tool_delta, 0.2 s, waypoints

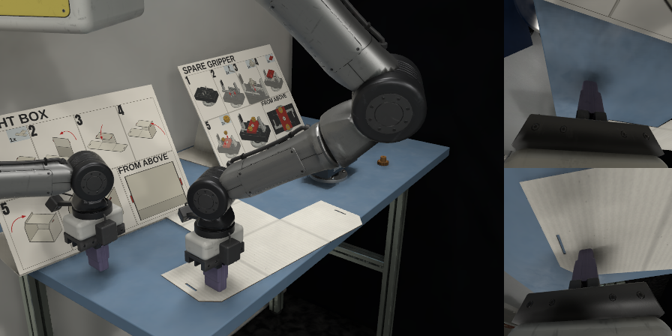R -66 570 859, -1 100 -1, 68 1 73, 0. L -286 558 907, -1 100 1, 66 0 75, 0. Base. Camera 584, 0 38 93, 100 0 0

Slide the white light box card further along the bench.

R498504506499500501500 L511499503500500501501 B500500500
